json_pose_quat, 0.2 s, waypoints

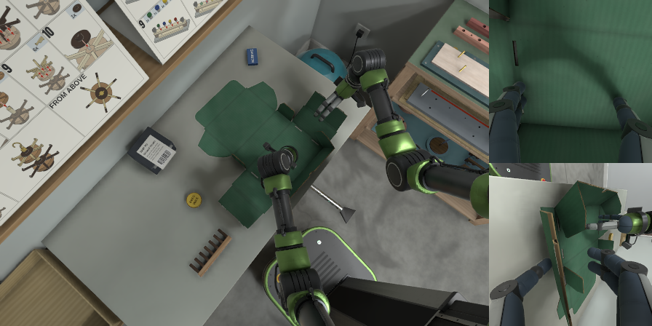R 522 -319 88, 1 76 -64, -6 64 76, 52, tips 0 -36 145, 12 33 147, -12 33 147. L 483 -94 16, 1 1 -100, 10 -99 -1, 126, tips 0 75 145, 12 -74 147, -12 -74 147. Base. Camera 328 210 1159, 22 -18 -96, -66 -75 -1
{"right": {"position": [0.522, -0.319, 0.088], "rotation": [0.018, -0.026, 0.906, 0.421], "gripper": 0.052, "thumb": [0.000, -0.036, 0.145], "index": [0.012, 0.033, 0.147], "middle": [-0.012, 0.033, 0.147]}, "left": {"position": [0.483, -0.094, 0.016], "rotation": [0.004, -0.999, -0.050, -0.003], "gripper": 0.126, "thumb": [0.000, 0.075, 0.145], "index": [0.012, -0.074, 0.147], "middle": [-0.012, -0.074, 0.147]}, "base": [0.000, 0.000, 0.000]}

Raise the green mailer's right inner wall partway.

{"right": {"position": [0.518, -0.285, 0.117], "rotation": [0.013, -0.030, 0.859, 0.511], "gripper": 0.051, "thumb": [0.000, -0.033, 0.145], "index": [0.012, 0.034, 0.147], "middle": [-0.012, 0.034, 0.147]}, "left": {"position": [0.479, -0.091, -0.002], "rotation": [-0.001, -0.999, -0.049, 0.002], "gripper": 0.117, "thumb": [0.000, 0.068, 0.148], "index": [0.012, -0.066, 0.150], "middle": [-0.012, -0.056, 0.152]}, "base": [0.000, 0.000, 0.001]}
